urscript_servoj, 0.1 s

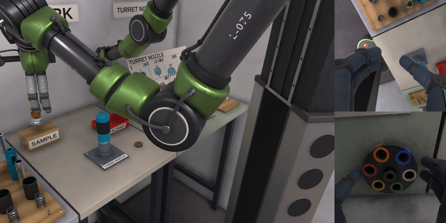R joints 52 31 35 -43 -69 -78, 349 -685 29, -1 0 -100, 73 68 0, 92, tips 0 -55 146, 12 54 147, -12 54 147. L joints -29 19 102 30 -92 138, 504 -82 304, 0 0 -100, 17 -99 0, 28, tips 0 23 145, 12 -22 146, -12 -22 147. Torso joints 787. Base. Camera 312 540 602, -16 -87 -46, -99 15 6
servoj([0.9149, 0.5439, 0.6083, -0.7586, -1.2005, -1.3573]) # right
rq_move(70) # right
set_thumb([0.000, -0.055, 0.146]) # right
set_index([0.012, 0.054, 0.147]) # right
set_middle([-0.012, 0.054, 0.147]) # right
servoj([-0.5132, 0.3259, 1.7814, 0.5210, -1.6109, 2.4121]) # left
rq_move(199) # left
set_thumb([0.000, 0.023, 0.145]) # left
set_index([0.012, -0.022, 0.146]) # left
set_middle([-0.012, -0.022, 0.147]) # left
set_torso([0.787])
set_base([0.000, 0.000, 0.0000])

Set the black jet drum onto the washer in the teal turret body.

servoj([0.9144, 0.5579, 0.5727, -0.7644, -1.1841, -1.3401]) # right
rq_move(69) # right
set_thumb([0.000, -0.056, 0.146]) # right
set_index([0.012, 0.053, 0.147]) # right
set_middle([-0.012, 0.053, 0.147]) # right
rq_move(200) # left
set_middle([-0.012, -0.023, 0.147]) # left
set_base([0.000, 0.000, 0.0001])
